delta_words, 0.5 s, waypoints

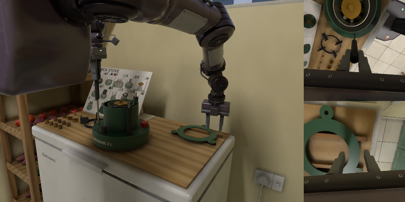R 282 337 853, 7 99 15, 91 0 -41, 43. L -228 123 855, 0 100 1, -25 1 -97, 16. Base. Camera 407, 0 25 97, 100 -2 0

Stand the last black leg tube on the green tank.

R right 0 tipaway 0 L right 1 down 81 away 1 tipaway 0 close 6 B500500500
